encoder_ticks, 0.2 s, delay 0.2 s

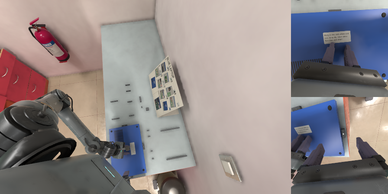R joints -31 24 -83 111 66 -53 -125, -29 -25 116, 11 14 -98, -62 -76 -18, 94. L joints 8 46 -106 107 28 -39 -156, 87 105 45, 25 -35 -90, -81 -59 0, 30. Torso joints 648. Base. Head 41 69. Camera 202 37 955, 27 24 -93, 65 -76 0
1695,2324,1102,3316,2804,1440,630,94,2136,2568,844,3264,2369,1609,276,30,648,0,0,2048,2511,2831

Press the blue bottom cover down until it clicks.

1694,2323,1101,3317,2808,1440,625,94,2137,2590,841,3303,2381,1594,258,70,647,0,0,2048,2512,2831
